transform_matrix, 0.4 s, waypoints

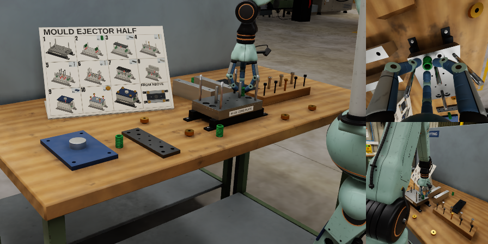R 354 218 992, -1 0 -100, -70 71 0, 27, tips 0 -22 146, 18 11 147, -19 11 147. Base. Camera -606 1267 1380, 72 -60 -35, -63 -78 4
matrix: -0.713 -0.701 -0.007 0.354 -0.701 0.714 -0.001 0.218 0.005 0.004 -1.000 0.992; gripper: 0.027; thumb: 0.000 -0.022 0.146; index: 0.018 0.011 0.147; middle: -0.019 0.011 0.147
base: 0.000 0.000 0.000

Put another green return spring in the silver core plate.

matrix: -0.713 -0.701 -0.007 0.353 -0.701 0.714 -0.001 0.217 0.005 0.004 -1.000 1.061; gripper: 0.028; thumb: 0.000 -0.021 0.146
